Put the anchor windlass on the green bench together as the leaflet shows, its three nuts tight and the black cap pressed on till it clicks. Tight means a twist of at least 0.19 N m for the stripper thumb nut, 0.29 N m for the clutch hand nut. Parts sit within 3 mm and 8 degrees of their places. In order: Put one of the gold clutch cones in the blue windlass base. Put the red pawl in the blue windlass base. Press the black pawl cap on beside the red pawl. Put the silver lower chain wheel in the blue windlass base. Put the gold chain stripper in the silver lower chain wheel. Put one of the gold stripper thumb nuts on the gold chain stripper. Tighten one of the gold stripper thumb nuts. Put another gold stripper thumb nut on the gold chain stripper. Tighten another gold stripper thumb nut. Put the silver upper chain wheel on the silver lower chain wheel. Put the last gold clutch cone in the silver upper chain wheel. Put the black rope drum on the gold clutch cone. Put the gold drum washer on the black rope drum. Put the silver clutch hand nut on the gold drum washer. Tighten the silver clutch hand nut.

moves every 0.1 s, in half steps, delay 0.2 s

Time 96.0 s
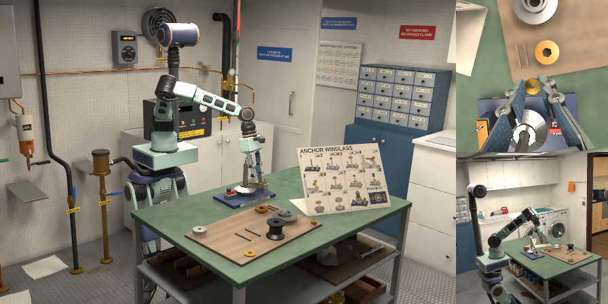C517 R536663717520596482437499423024e437568722

R513498605501494498500e527480523
R514500604501496498500e532482524
R512502591502496501500
R508512567
R503520537
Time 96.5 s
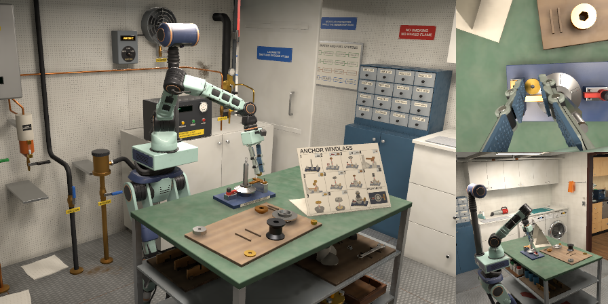C517 R538663742521596483440499420024e445562729

R501514514
hold
R500500500
hold
R503500500
R515502495
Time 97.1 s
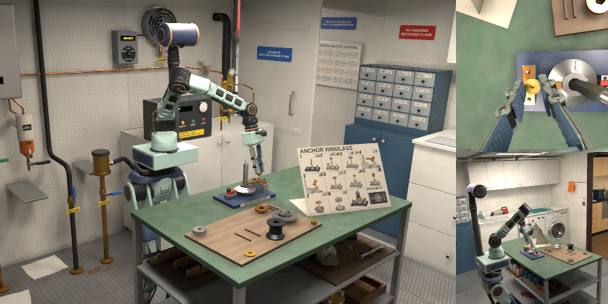C517 R539666746521596483440499420024e448563730

R527506486498498499500
R527506486
R519506490
R510506495
R504508498
